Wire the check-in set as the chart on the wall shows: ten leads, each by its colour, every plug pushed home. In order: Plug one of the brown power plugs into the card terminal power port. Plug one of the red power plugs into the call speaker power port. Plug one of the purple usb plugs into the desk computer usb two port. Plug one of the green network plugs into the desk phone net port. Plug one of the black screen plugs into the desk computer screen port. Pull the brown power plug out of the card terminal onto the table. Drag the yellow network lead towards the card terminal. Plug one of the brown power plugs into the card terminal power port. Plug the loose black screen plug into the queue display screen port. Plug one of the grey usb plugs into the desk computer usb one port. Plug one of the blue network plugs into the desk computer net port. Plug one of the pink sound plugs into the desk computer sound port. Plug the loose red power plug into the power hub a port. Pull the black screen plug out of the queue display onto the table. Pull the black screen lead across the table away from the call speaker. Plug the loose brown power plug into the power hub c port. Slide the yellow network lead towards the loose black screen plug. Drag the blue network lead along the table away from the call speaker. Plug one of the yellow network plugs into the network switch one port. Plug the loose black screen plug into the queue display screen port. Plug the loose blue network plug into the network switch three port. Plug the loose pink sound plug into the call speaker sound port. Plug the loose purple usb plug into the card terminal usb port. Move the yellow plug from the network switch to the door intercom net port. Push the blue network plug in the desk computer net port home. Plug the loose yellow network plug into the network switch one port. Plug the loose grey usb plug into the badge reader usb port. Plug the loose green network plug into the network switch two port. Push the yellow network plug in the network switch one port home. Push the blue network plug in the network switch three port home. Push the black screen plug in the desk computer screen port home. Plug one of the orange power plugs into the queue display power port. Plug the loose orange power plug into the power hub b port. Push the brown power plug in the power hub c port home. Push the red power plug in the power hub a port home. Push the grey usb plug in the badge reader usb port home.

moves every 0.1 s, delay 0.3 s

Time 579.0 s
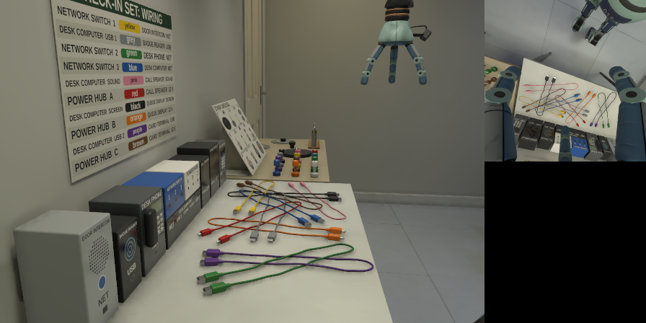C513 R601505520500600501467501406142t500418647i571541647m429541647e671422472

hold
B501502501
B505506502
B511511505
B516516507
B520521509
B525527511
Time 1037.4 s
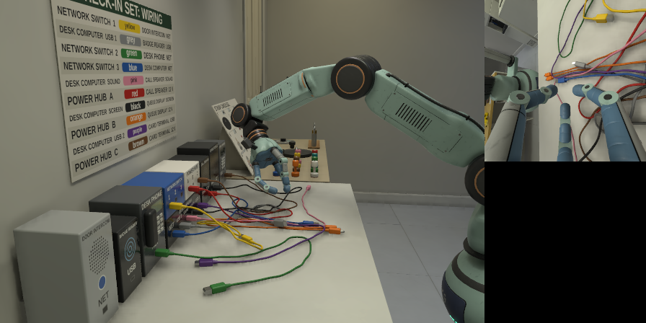C513 R526573496542566438458575551029t500478647i519511647m481511647e568503489

R507510489502486499500
R508511491501491500500
R506508495500496500500
hold
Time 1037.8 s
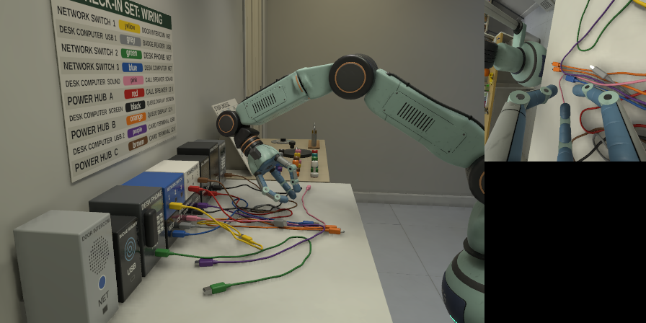C513 R530577490561567457445574538029t500478647i519511647m481511647e565502481

hold
hold
R503503498506502504500
R507506496511503508500
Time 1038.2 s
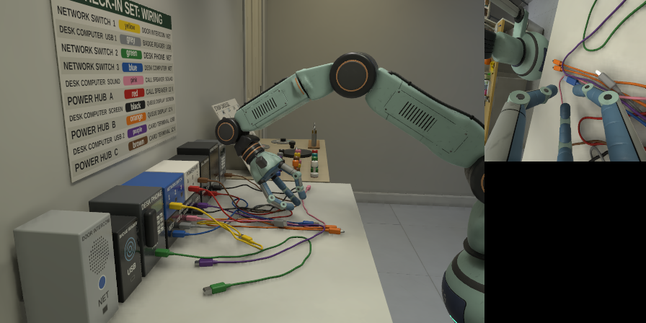C513 R532580488563567461443574535029t500478647i519511647m481511647e565502480

R508506494513504510500
R507506495513504510500
R507506495514504510500
R506507495513504509500
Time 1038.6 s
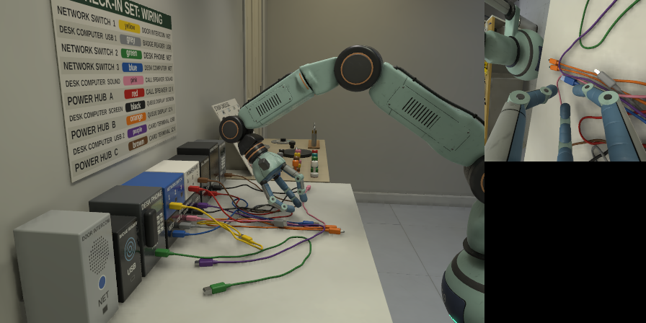C513 R534582487557575467439566544029t500478647i519511647m481511647e570493477

R504509497508503506500
R502510499
R501509500
R500507500
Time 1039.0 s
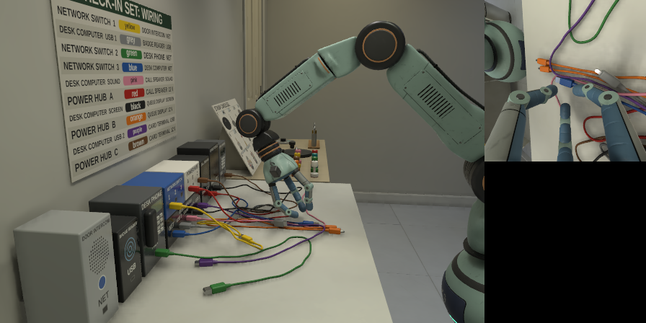C513 R536585485544587479434547559029t500478647i519511647m480511647e578485472

R500504500
R500502500i500501500
hold
Ri501502500
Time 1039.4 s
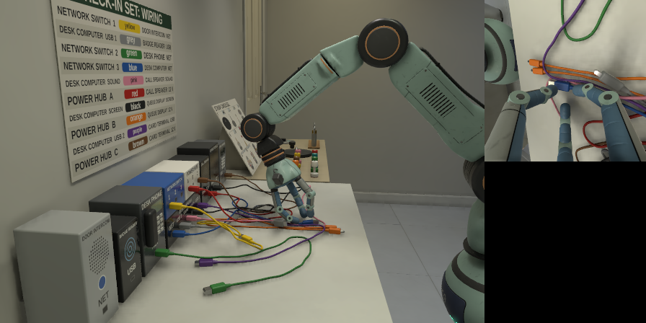C513 R536589485543588480434546559029t500478647i519510647m480511647e577486472

R501501500
hold
hold
R500501501i501502501
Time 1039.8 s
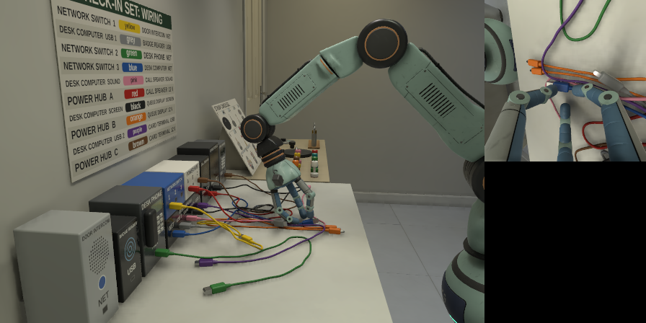C513 R536589485543588480434546559029t500478647i519510646m480511647e577486472

R500501504
R501501507i501503501
R501501508
R501501509
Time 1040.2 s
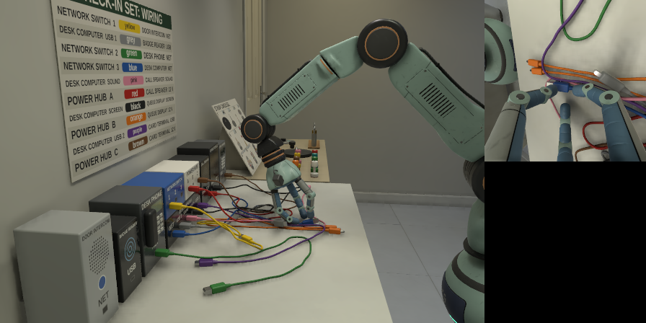C513 R537589486543588479434546559029t500478647i520510646m480511647e577486472

R501501509i500504502
R501500507i500505502
R501500505
R500499503i500506501
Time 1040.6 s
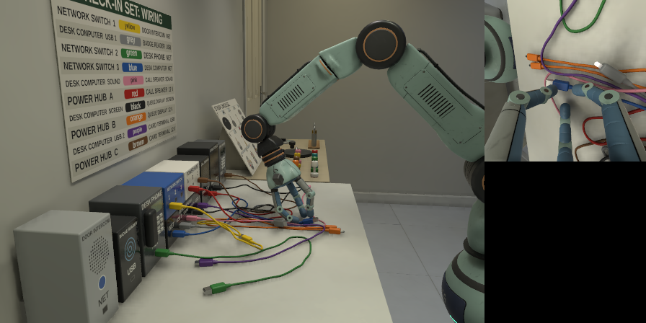C513 R537589489543588479434546559029t500478647i520509646m480511647e576486474

R499496502
R498491501498498498500i500506501
R498487500495496495500
R496487500492493493500i500498500
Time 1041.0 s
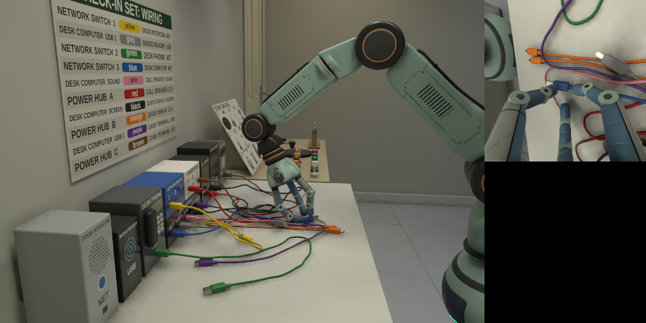C513 R537589491543588479434546559029t500478647i519511647m480511647e577486474

R494489500490491492500i500496499
R491491500489490491500
R490493499489490490500
R491495499490491491500
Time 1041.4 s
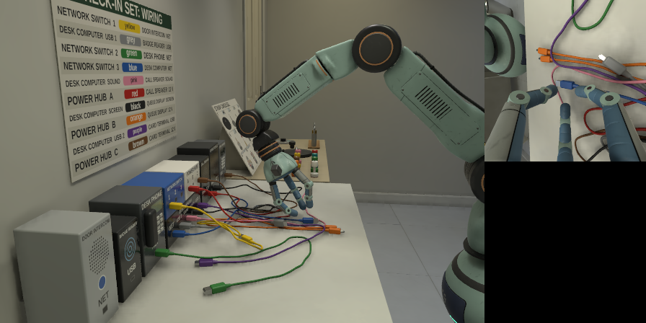C513 R536583491551582476434556550030t500478647i520514648m480511647e573491476

R492497499491492492500
R495499500494495494500
R498501500
hold
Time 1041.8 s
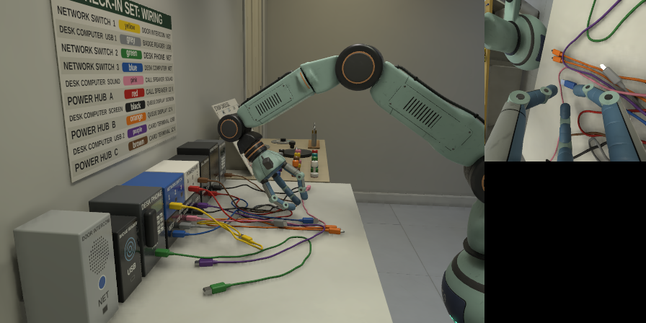C513 R533580490565571472436571531029t500478647i519512647m480511647e564501478

hold
R501501500500499500500
R505508498499498500500
R510515495499497500500
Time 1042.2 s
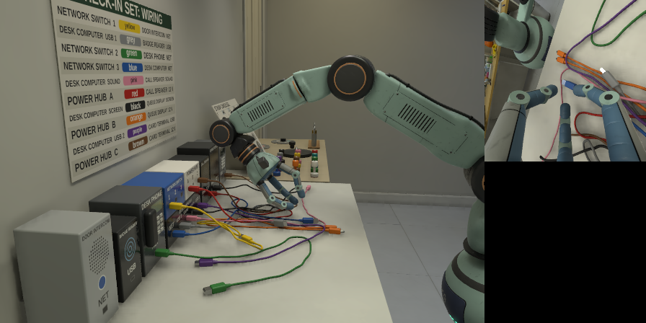C513 R532580490569567472438574526029t500478647i519512647m480511647e563503479

R512517494500496500500
R511515495500496500500
R509512496500497500500
R507509497500498500500
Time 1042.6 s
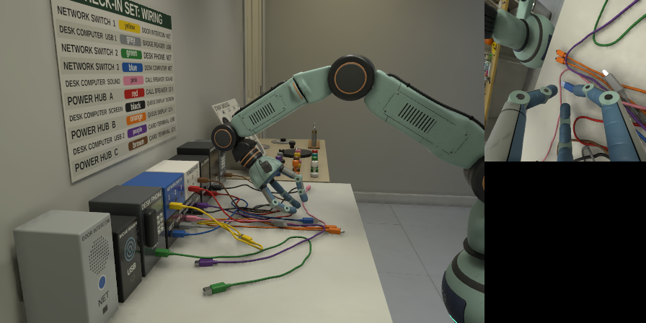C513 R536585489570567474437575523029t500478647i519512647m480511647e563502477

R506506498
R504504499t500506500i495497500m504497500
R502503500
R501503500t500506500m505497500
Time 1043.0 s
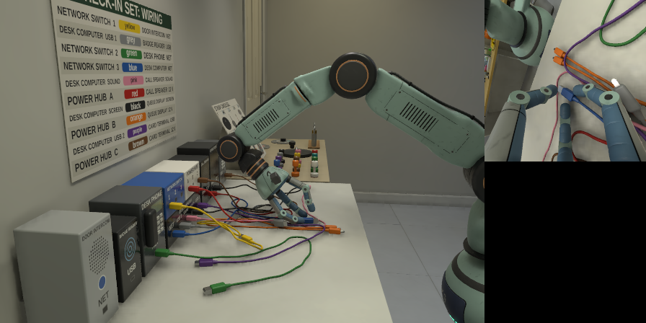C513 R539589488571566476437575521029t500478647i519512647m480511647e563502476

R500504500t500506500i495497500m505498500
R500504500t500506500i495498500m505498500
R501504500t500506500i499501500m501501500
R501505500t500506500
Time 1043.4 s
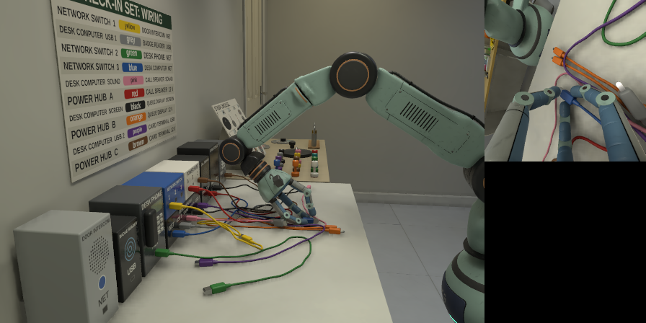C513 R539590487571567476437575521016t500485647i515507647m485507647e563502477

hold
R501505499t500506496i491499497m508499497
Rt500507496i490498497m510498497
hold
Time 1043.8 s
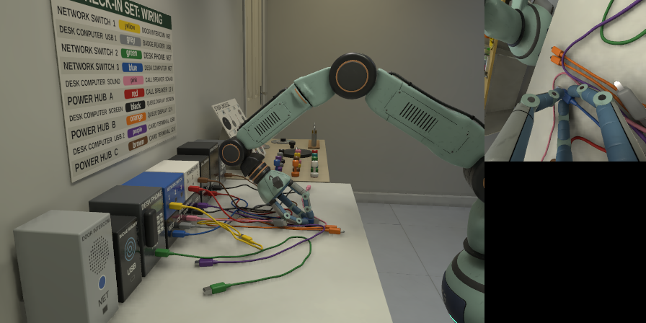C513 R539591487571567476437575521011t500490648i515505646m486504646e563502477

Rt500508496i490498496m510498496
Rt500509496i489498496m511498496
Rt500510495i488497495m512497495
Ri487497494m513497494
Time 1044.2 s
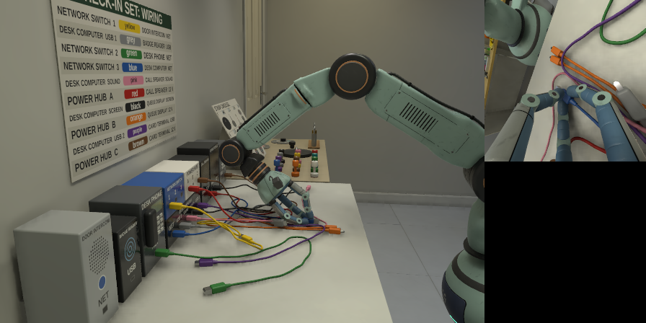C513 R539591487571567476437575521010t500490647i514503646m487503646e563502477

Rt500511494i486496493m514496493
Rt500512494i485496493m515496493
Rt500513493i484495492m516495492
Ri483495491m517495491
Rt500514492i482494490m518494490
hold
R501504500
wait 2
R500500500
R499495500
R497484498
R493475496501501501500
